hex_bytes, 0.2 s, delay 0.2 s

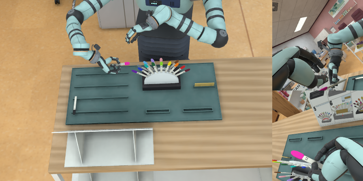R -154 1375 1112, 89 28 36, 10 65 -75, 1, tips 15 28 91, 16 46 92, 6 37 56. L -102 1286 1182, -55 78 -30, 60 62 50, 15, tips 13 -25 104, 20 -54 105, 5 -53 105. Base. Camera 1605, -5 82 57, 100 6 0

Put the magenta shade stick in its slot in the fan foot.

800800800800800800FE980080080080080080080080080079E7F085D7FE7EE7EACFB800800800800800800800800800800800800
